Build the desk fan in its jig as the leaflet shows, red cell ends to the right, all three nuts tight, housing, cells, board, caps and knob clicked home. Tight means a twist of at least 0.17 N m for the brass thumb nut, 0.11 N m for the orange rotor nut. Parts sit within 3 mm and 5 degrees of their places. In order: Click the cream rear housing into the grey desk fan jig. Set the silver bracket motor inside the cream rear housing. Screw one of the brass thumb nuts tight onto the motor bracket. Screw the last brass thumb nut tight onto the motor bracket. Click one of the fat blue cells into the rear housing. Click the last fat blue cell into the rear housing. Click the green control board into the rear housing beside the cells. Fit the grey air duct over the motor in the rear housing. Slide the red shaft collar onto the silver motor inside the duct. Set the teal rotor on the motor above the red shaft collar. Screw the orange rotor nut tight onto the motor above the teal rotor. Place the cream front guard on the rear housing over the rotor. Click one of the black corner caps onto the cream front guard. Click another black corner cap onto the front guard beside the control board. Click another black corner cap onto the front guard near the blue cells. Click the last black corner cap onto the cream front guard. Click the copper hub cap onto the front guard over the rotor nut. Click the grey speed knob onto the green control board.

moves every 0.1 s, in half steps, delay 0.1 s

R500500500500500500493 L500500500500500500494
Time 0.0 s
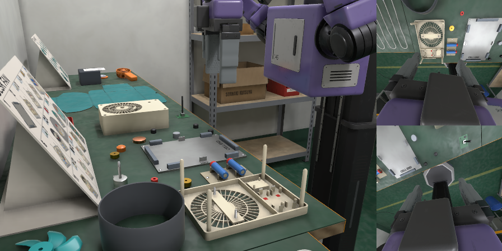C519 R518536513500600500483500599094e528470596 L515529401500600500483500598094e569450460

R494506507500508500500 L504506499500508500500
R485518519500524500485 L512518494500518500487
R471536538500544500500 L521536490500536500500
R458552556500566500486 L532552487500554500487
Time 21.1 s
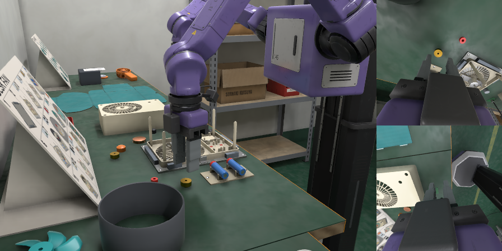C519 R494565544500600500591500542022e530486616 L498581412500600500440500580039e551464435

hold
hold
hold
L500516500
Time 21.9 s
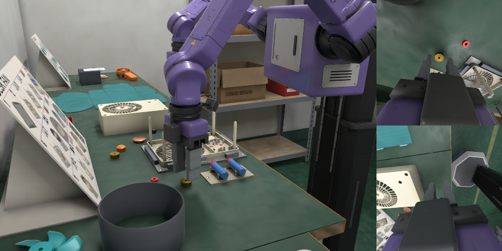C519 R494565544500600500591500542022e530486616 L498587411500600500440500580039e548468433

L500524500
L500514500
hold
hold
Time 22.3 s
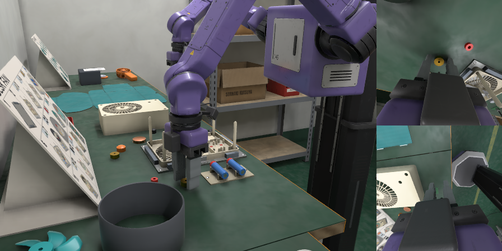C519 R494565545500600500591500542022e530486616 L498590411500600500440500580039e546470433

L500500500498500498461
hold
hold
hold
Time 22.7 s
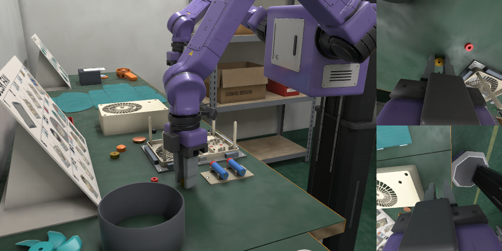C519 R494565545500600500591500542022e530486616 L498590411501600499440501580024e546470434

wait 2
L501482504
L501464515
L499454541
L500458572
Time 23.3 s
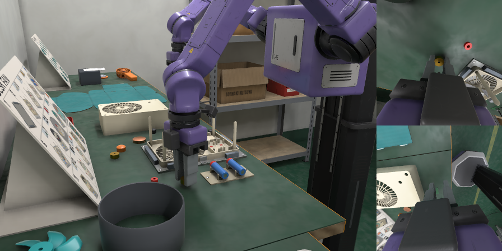C519 R494565544500600500591500542022e530486616 L498587413501600499440501580024e548467436

L500466598
L498470615
L499476619502500500500
L501482613
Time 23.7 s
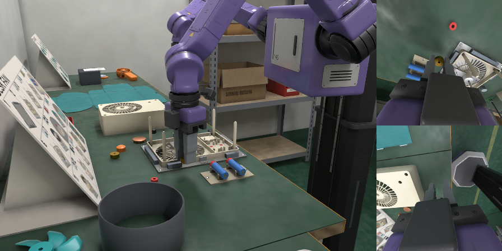C519 R494565545500600500591500542022e530486616 L498581429501600499440501580024e551462448

L501492586
L501500560
L499504531
hold
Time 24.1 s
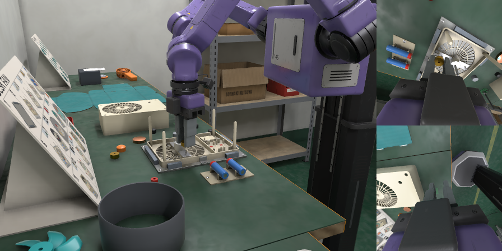C519 R494565545500600500591500542022e530486616 L498579444500600500440501580024e552461455

hold
hold
hold
L500504500
